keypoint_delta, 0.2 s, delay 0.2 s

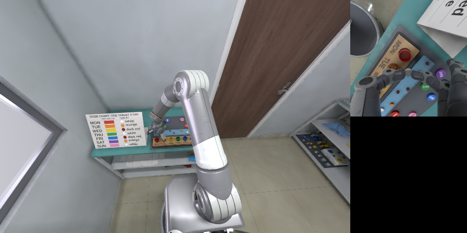R -132 840 521, -6 100 7, -63 -9 77, 12, tips 0 -20 158, 30 102 173, 0 16 160, -30 102 173. Base. Camera 920, 0 76 65, 100 0 0

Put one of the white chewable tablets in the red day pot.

R479500473493499509512501493t500504498i500499501m500494497r500499501 B500500500
